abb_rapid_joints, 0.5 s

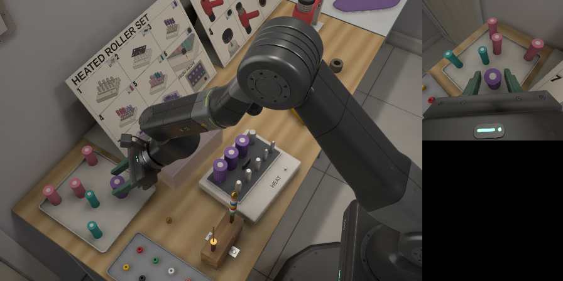R joints 9 58 73 78 26 78, 736 -25 66, 67 33 -66, 44 -90 0, 48. Torso joints 468. Base. Camera 382 358 943, 15 -53 -83, -96 -27 0
MoveAbsJ [9.2,58.0,73.4,78.4,26.4,77.7], vmax, fine, tool0;
g_MoveTo 48.3;
Set_torso [468.1];
Set_base [0.0,0.0,0.0];

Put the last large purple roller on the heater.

MoveAbsJ [9.2,58.7,73.0,79.0,26.3,77.0], vmax, fine, tool0;
g_MoveTo 8.3;
